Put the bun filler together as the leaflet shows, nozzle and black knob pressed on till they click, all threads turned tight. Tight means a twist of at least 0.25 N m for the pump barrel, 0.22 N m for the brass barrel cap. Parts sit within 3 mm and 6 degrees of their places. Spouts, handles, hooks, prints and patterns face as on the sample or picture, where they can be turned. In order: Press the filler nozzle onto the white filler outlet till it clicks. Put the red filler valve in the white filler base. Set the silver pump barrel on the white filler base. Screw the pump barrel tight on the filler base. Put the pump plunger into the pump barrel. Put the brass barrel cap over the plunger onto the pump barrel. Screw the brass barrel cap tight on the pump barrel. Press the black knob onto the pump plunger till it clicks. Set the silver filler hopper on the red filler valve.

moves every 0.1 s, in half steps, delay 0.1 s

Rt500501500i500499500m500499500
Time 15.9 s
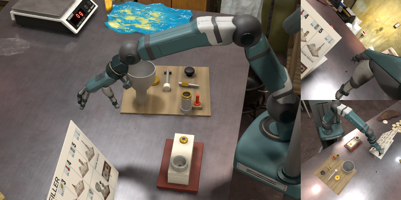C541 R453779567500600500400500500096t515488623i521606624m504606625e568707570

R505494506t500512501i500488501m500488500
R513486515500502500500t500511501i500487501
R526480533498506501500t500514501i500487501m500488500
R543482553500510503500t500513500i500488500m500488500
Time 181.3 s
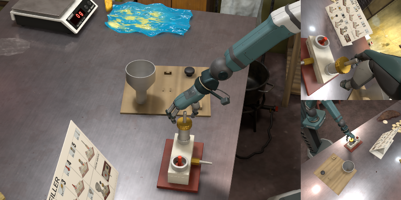C541 R522795570493597523405500469054t516512625i524581625m506581625e621688572

R504500469512476504500i500501500
R518500460513476506500m500501500
R520500459511476507500
R513500475508486504500
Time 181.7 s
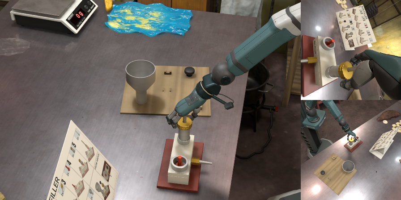C541 R524795564485595529411500455055t516512625i524581625m506582625e622687570

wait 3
R500500500500500500500
R500500500
hold
hold
Rt500505500i500495500m500495500
hold
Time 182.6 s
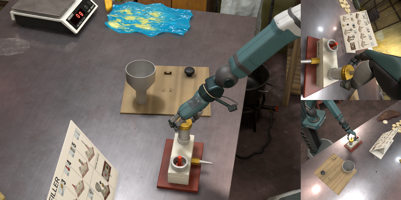C541 R525795562483594530413500451055t516512625i524582625m506582625e624687569

Ri500495500m500495500
Rt500499500i500495500m500495500
Ri500495500m500495500
Rt500507499i500497499m500497499
Rt501524495i499491498m500492497
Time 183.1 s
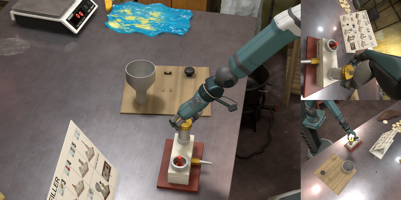C541 R525795562483594530413500451047t516513625i524575626m506575626e624687569

Rt503538489i498484496m500485495
Rt503541487i498481496m500482494
Rt503540487i498479495m499480494
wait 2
Rt502540486
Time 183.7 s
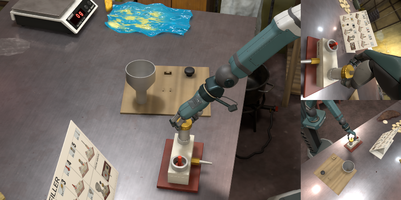C541 R525795562483594530413500451042t516517624i524574625m505574625e624687569

R498500501497504499500
R498500501492510496500
R497500503487516494500
R497498503487518494500
R497498505487518494500
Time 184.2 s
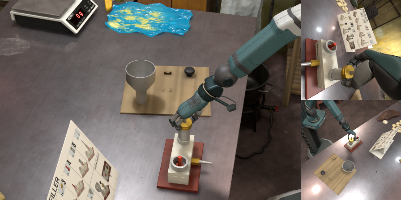C541 R525795562488596526409500458042t514517624i524573625m506574625e623687569

R496500506487518494500
R496500508487520494500t506541486
R496500508485520494500
R498500507486520496500
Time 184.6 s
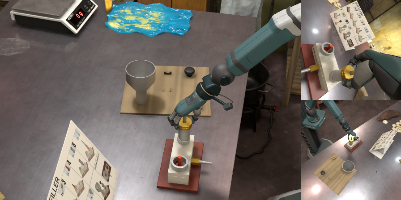C541 R525795562494598519405500469042t513517624i525572625m506574625e623687569

R498500507486520496500
R498500507488518496500t508541486i497482495m500481494
R498500507492512496500
R498498507496508499500
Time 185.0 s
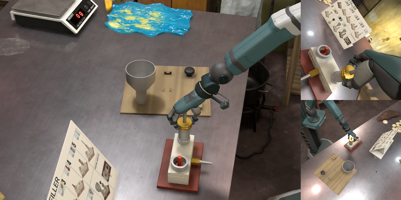C541 R525795562499600510402501482042t512517624i525572625m506575625e622688570

R500498506494508500500
R498498507494510500500
R499498509496510499500t510541486
R499498509496508499500
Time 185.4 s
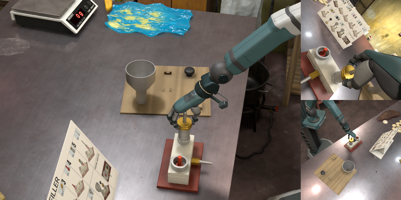C541 R525795562500600506401500486042t512517624i525572625m507575625e622688570

Rt512541486i496482495
hold
hold
R501500502500500500500
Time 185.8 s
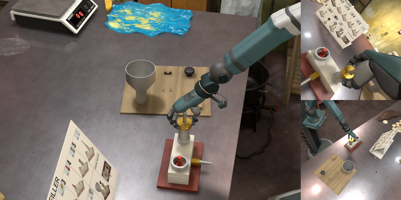C541 R525795562500600505401501488042t513517624i525572625m507575625e622688570

hold
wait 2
Rt507526494i498489498m499487497
R499498509498504501500t501505500i500498500m500498500
R499498511t500498500i500502500m500502500
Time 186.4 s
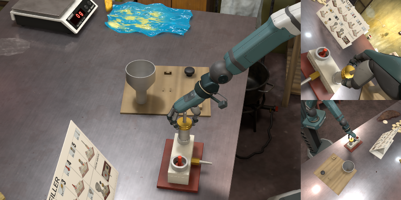C541 R525795562500600506401501487042t514517624i524572625m506575625e622688570

Rt500496500i500504500m500503500
Rt500492499i499507500m500507500
Rt500491499i499511499m500512500
Rt501495500m500507500
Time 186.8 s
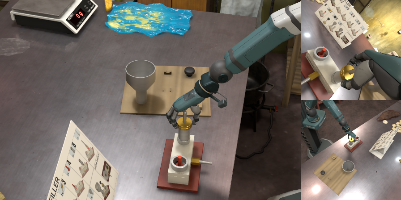C541 R524795563500600505401500489051t514512624i525577626m506579625e622687570

Rt501500500i500504500m500501500
hold
hold
R500498500t500502500
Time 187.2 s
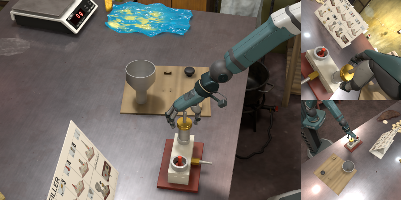C541 R524795563500600505401500489061t515509624i524584625m506584625e622687570

hold
R500494500
R500480500
R500466500
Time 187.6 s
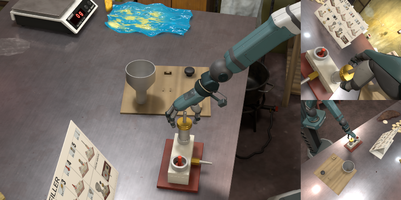C541 R525794563500600505401500489060t515510624i524584626m506584625e623687570

R500454500
R499450503
R499448504
R501456515500502500500
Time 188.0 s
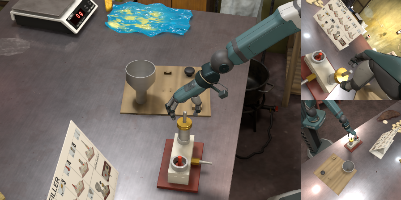C541 R524784563500600505401500489059t515510624i524584626m506584625e627685570

R503474533503504501500
R506496555505504503500
R509518575509504501500
R509530590510506503500
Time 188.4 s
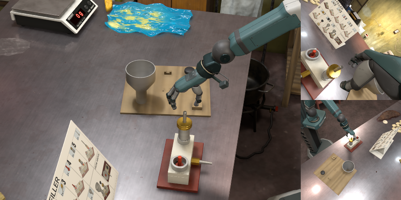C541 R525781574499600509400499492059t515510624i524584626m506584625e631684573

R510534598510508503500
R509534601511508502500
R509534601511506501500
R509534602511506501500
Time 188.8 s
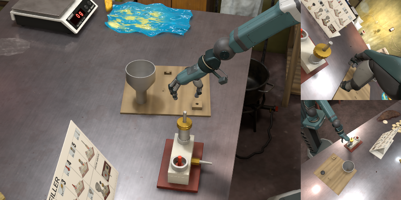C541 R527787592498599515400498496059t515510624i524584626m506584625e629684577

R511534602511508501500
R511534602511508502500
R509534601513506500500
R509534602513506500500
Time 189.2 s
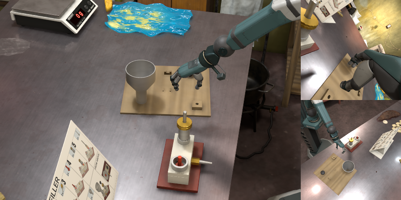C541 R529795616498597524400498502059t515510624i524584626m506584625e623688585

R511534602513506500500
R511536602513506500500
R511534600512506498500
R511534600512504498500
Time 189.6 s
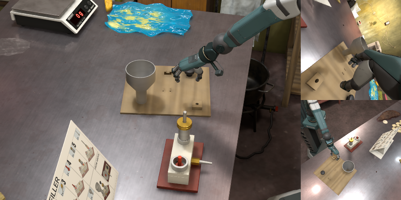C541 R531803637500595532400498506059t515510624i524584626m506584625e618693593

R511534600512504498500
R511534602512504498500
R511536600512504498500
R511534595512504498500
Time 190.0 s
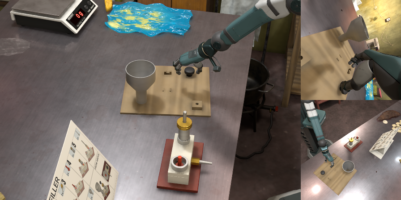C541 R533809656503592539400499509059t515510624i524584626m506584625e615698601

R511530589512502498500
R509526575509502497500
R505518553506502498500
R505510532504500499500
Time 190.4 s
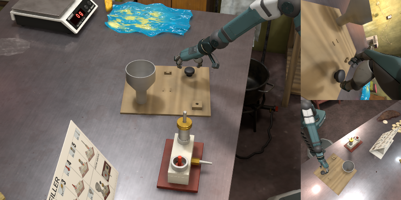C541 R534816673506589545401501511059t515510624i524584626m506584625e612705610

R503504514
hold
hold
hold
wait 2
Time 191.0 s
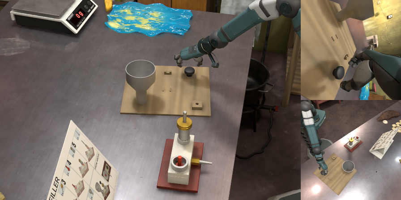C541 R535816676506588547401501511059t515510624i524584626m506584625e611707612

R502498499
hold
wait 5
R500512500501500502500t500504500i500499500m500499500
R500524500t501512500i499495500m500495500
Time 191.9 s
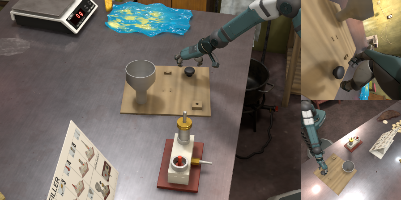C541 R535816676506588547401501511059t515510624i524584626m506584625e611708612

R500532500t500505500i500498500m500498500
R500532500t500498500
R500528500
R500522500
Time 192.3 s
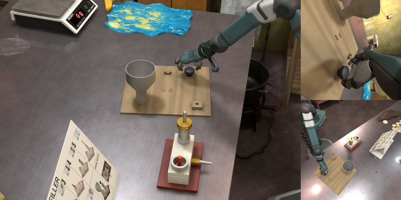C541 R535822676505588547401500511051t515516624i524581626m506582625e609710614

R500514500
hold
hold
hold
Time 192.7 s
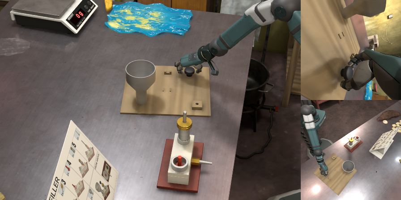C541 R535825676505588547401500511055t515512624i524582626m506582625e608712615

Rt500505500i500495500m500495500
hold
Rt500505500i500495500m500495500
Rt500504500i500494500m500495500
Rt500504500i500495500m500495500
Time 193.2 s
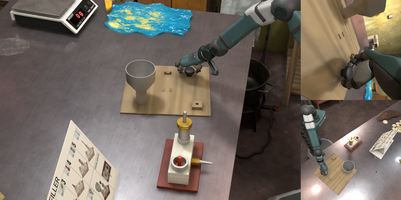C541 R535825676505588547401500511044t515517624i524576626m506576625e608712615

Ri500494500m500495500
Rt500504500i500494500m500495500
Rt500499500i500499500m500495500
Rt500501500i500498500m500499500
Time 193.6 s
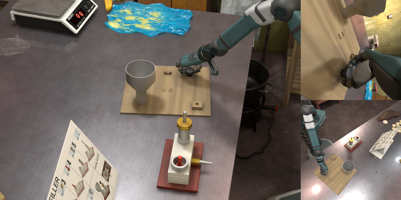C541 R535825676505588547401500511038t515518624i524571626m506571626e608712615

Rt501508499i499496499m500498499
Rt501515498i499493498m500496498
Rt501513498i499494498
Rt501513498i499493499m500495499
hold
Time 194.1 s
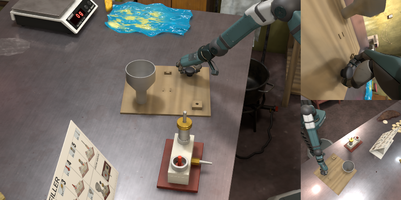C541 R535825676505588547401500511037t515519624i524571625m506571625e608712615

Rm500494499
Rt501513498i499492498m500494498
hold
R499490498t501514497
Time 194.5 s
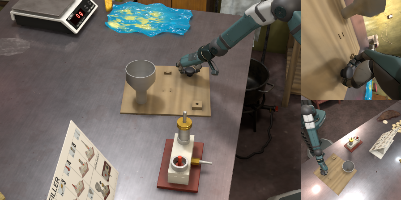C541 R535825676505588547401500511036t515519624i524571626m506570625e608712615

R499474496t501515497
R497460480500496500500
R497452454500494500500m500494498
R496450432500490500500t501515497i499492498
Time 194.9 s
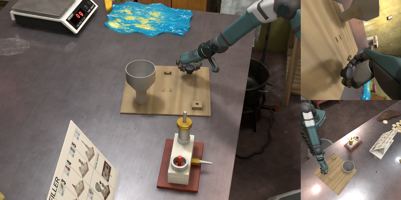C541 R534819673504588547400500509036t515519624i524571625m506570625e610709612

R494450413500486500500
R491452404500484500500t502517497i499491498m499493498
R491454399500484500500
R491454398499484498500
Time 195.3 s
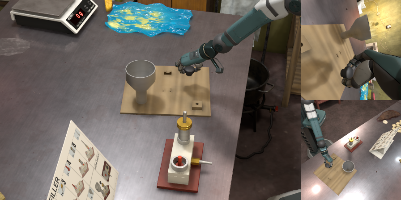C541 R533807652498588548400499497036t515519624i524571625m506570625e616697599

R491454398497482499500m500493498
R491454398499482498500
R491454398500482500500
R491454398498482501500
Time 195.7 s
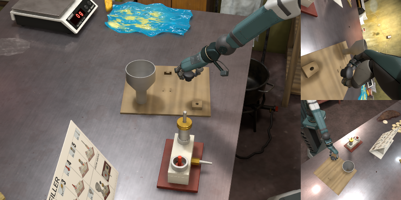C541 R531799633493588547401500486036t515519624i524571625m506570625e620691591

R489454398497482499500
R489454398499480498500
R491454398500478500500
R492454395500480500500
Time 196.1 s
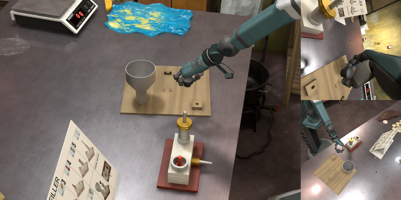C541 R529789612487588546404500472036t515519624i524571625m506570625e628685582

R491454398497480499500
R491454398497480499500
R490454396500478500500
R490452396500478500500
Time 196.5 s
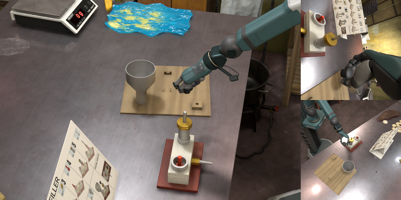C541 R527779591480588543410500457036t515519624i524571625m506570625e635682576

R490454396498480501500
R491458399498480501500
R491468406500480500500
R495486428500486500500
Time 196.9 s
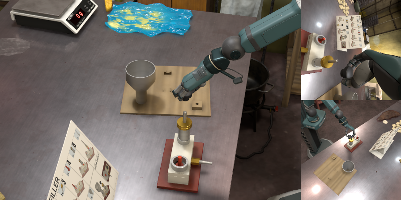C541 R525769568473588539418500442036t515519624i524571625m506570625e639681571

R497512459498492501500
R499522484
hold
hold
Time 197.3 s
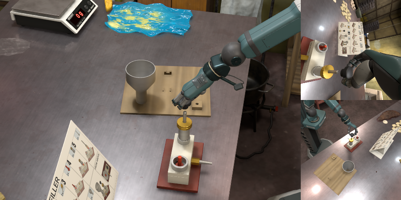C541 R524771563472588538420500440036t515519624i524571625m506570625e638681570

hold
hold
Rt500517496
R500500500
hold
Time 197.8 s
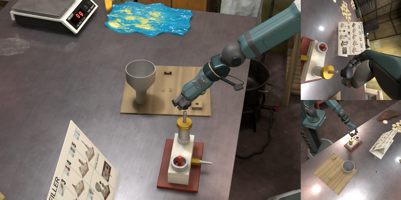C541 R524771562472588538420500440036t515520624i524571625m506570625e638681570

hold
hold
R502506499
R503514497501498497500
R503518497
